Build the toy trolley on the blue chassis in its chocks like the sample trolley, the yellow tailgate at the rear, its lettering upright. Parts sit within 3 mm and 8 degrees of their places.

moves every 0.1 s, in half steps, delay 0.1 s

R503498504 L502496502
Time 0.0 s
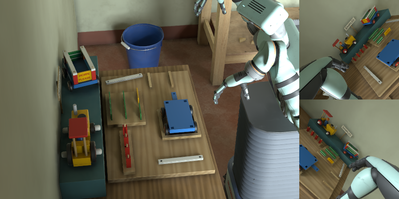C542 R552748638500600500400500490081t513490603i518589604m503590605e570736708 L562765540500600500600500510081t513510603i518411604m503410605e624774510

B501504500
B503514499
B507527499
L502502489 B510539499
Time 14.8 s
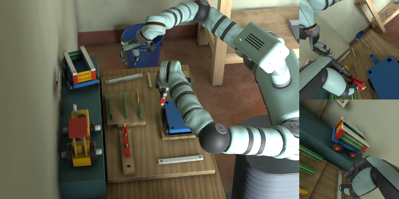C542 R478803636500600500402500521015t513526604i518553605m503553605e549775687 L510806593499600499532500405005t513473604i514451605m506462553e547772505

L520514535500524500500
L511510518502514500500
L507504507502506500500
L504502501
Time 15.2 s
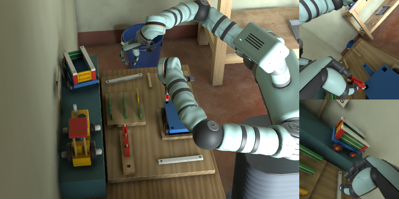C542 R478803636500600500402500521015t513526604i518553605m503553605e549775687 L514809602499600500514500401005t513473604i514451605m506462553e544776512

hold
L502496498
hold
hold
hold
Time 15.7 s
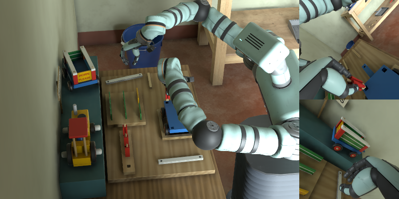C542 R478803636500600500402500521015t513526604i518553605m503553605e549775687 L514810602499600500513500401005t513473604i514451605m506462553e543777512

L503498495
hold
L502496498
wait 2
L502504500498494498500
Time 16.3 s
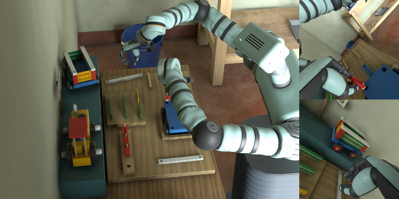C542 R478803636500600500402500521015t513526604i518553605m503553605e549775687 L514810602500600500513500401005t513473604i514451605m506462553e543777512

L500510500496490499500
L502512500t503487496i502512496
L502514500498498500500
L502508500
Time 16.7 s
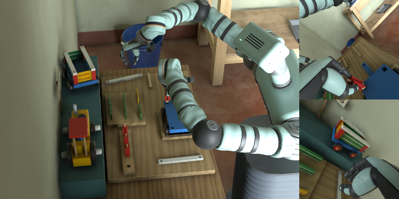C542 R478803636500600500402500521015t513526604i518553605m503553605e549775687 L514812602500600498518498402005t513473604i514451605m506462553e543777513

hold
hold
L504502497
L504506497500502500500t501490497i501510497
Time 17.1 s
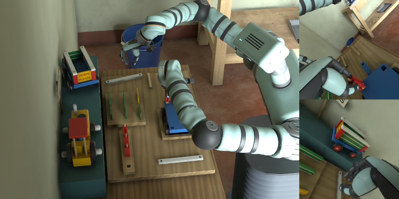C542 R478803636500600500402500521015t513526604i518553605m503553605e549775687 L514814602500600497518497402004t514473604i514450606m506462553e543777513

L502506498t500497499i500503499
L502504498t500501500i500499500
Lt500501500i500499500
Lt500502500i500498500
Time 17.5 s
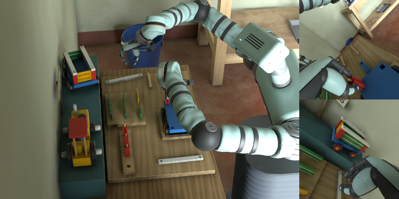C542 R478803636500600500402500521015t513526604i518553605m503553605e549775687 L514815602500600497517497402006t514474604i514449606m506462553e543779513

Lt500502500i500498500
Lt500506500i500493500m500500501
Li499494499m500501505
Lt499503500m500502506
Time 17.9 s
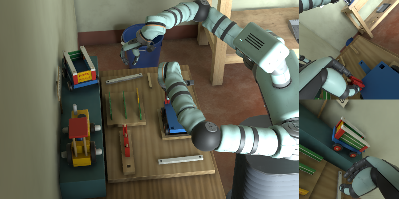C542 R478803636500600500402500521015t513526604i518553605m503553605e549775687 L514816602500600497517497402010t514477604i514446606m506462553e543779513

Lm500501506
L504490497m500500505
L504480497e503488504
L501462496
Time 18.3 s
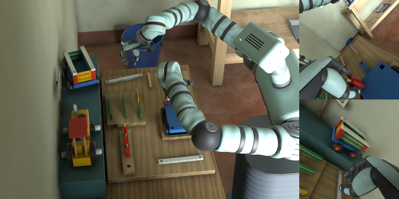C542 R478803636500600500402500521015t513526604i518553605m503553605e549775687 L514815602501600497517497402015t513480604i513441605m506464560e543778513

L499442492500496500500
L488434478500484502500
L478438457500470502500
L469452438502456500500
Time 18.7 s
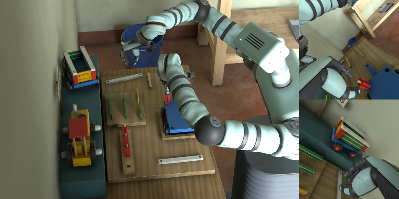C542 R478803636500600500402500521015t513526604i518553605m503553605e549774687 L512804600500600497523497403015t513480604i513441605m506464562e545771512

L461468426502448500500
L456484422500444502500
L456496420500442502500
L458504420500442500500
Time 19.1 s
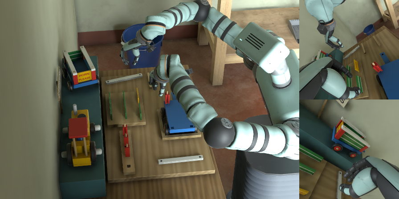C542 R478803635500600500402500521015t513526604i518553605m503553605e549775687 L503797585501600499557498418015t513480604i513441605m506464562e551765502

L456512422500442500500e522484474
L456516422500442502500
L456522420498442502500
L458528420498442500500
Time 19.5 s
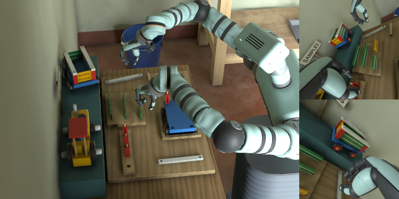C542 R478803635500600500402500521015t513526604i518553605m503553605e549775687 L493800567501600500587499452015t513480604i513441605m506464562e557761495

L458532422500442500500
L459538428500446502500
L462544431498450502500
L473548448498462500500
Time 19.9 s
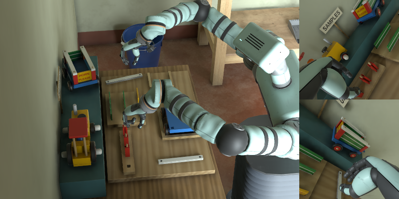C542 R478803635500600500402500521015t513526604i518553605m503553605e549775687 L483808550501600501600499493015t513480604i513441605m506464562e558761493

L485550472498478500500
L494548487498490500500
L499540496
L504530499500500502500
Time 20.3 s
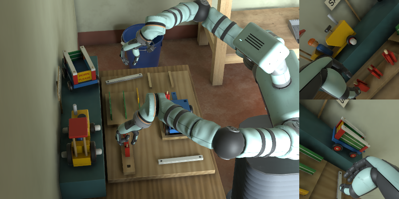C542 R478803635500600500402500521015t513526604i518553605m503553605e549775687 L479819542500600500599500513015t513480604i513441605m506464562e556765493

L504518501
L502508500
L502502500
hold
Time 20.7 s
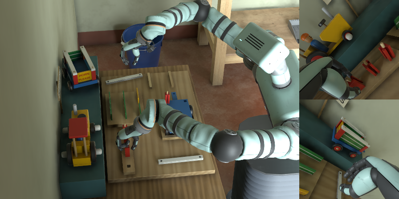C542 R478803635500600500402500521015t513526604i518553605m503553605e549775687 L479824542500600500599500514015t513480604i513441605m506464562e555767492

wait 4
L504496501
hold
hold
Li500498500
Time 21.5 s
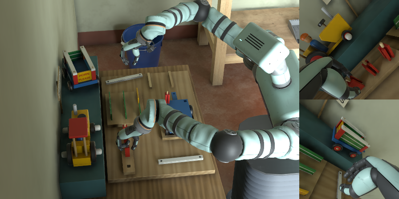C542 R478803635500600500402500521015t513526604i518553605m503553605e549775687 L479824542500600500599500513015t513480604i513441605m506464562e555767492

Lt500496500i500503500
hold
Lt500496500
Lt500496500i500503500
Li499503500
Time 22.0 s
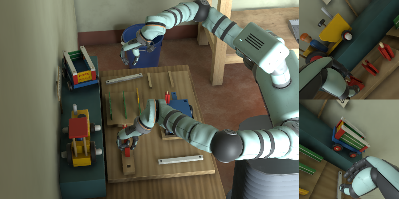C542 R478803635500600500402500521015t513526604i518553605m503553605e549775687 L479824542500600500599500513010t513476604i513444605m506463562e555767492

Lt499497500m499500501
Lt500497500i500503500
Lt500496500i501504500
Lt500498500
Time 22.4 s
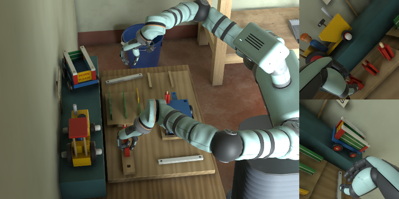C542 R478803635500600500402500521015t513526604i518553605m503553605e549775687 L479824542500600500599500513005t513473604i513446605m505464562e555767492

Lt500497499i500503499
Lt501492497i501507497m500500498
Lt501487495i501512496m501500497
L502492500
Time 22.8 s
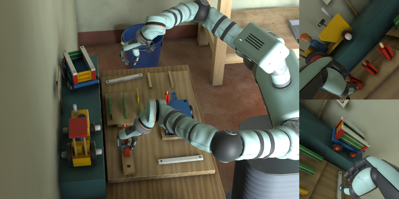C542 R478803635500600500402500521015t513526604i518553605m503553605e549775687 L479824542500600500599500513004t513472604i513448605m505463562e555767492

L502486500m500500497
L502474500m500500497
L504460499i502512496e503486508
L515454506t501490497m500500497e507480507
